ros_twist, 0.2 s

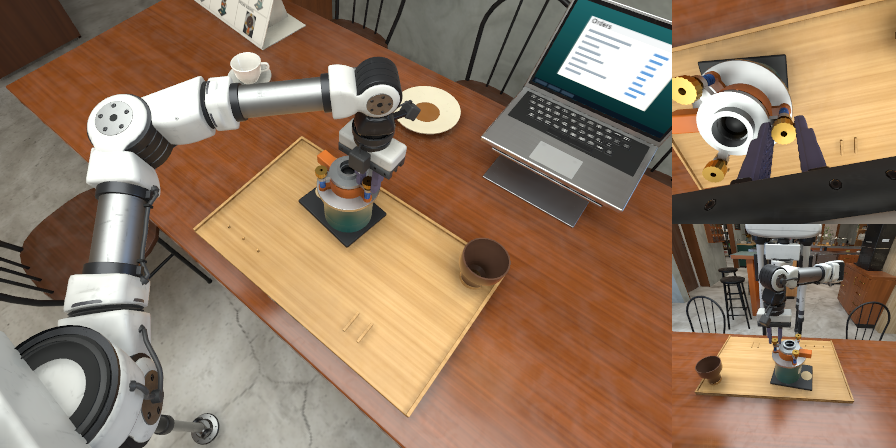R 763 -3 932, -1 0 -100, 1 -100 0, 24. Base. Camera 385 -250 1537, 38 34 -86, 64 -77 -2

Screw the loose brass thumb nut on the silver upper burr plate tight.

twist: {linear: {x: -0.001, y: 0.002, z: -0.001}, angular: {x: -0.01, y: -0.04, z: -2.20}}
gripper: {position: 0.016}
cmd_vel: {linear: {x: 0.000, y: 0.000}, angular: {z: 0.00}}
